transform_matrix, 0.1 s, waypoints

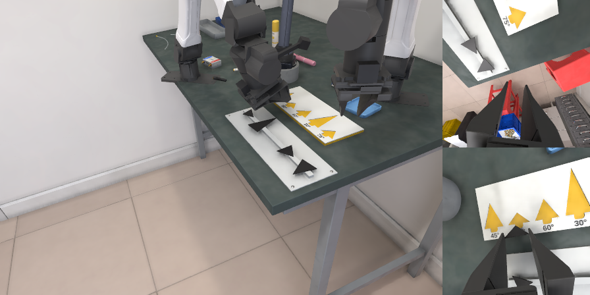R 193 47 47, -38 23 -90, 69 71 -11, 39. L 368 210 125, 12 5 -99, -20 98 2, 27. Camera 918 199 446, -72 -34 -61, -37 92 -9
right matrix: -0.613 0.694 -0.376 0.193 0.664 0.711 0.231 0.047 0.428 -0.108 -0.897 0.047; gripper: 0.039
left matrix: -0.973 -0.200 0.116 0.368 -0.195 0.980 0.049 0.210 -0.123 0.025 -0.992 0.125; gripper: 0.027

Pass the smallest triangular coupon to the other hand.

right gripper: 0.038
left matrix: -0.972 -0.201 0.120 0.368 -0.196 0.979 0.051 0.211 -0.127 0.026 -0.992 0.125
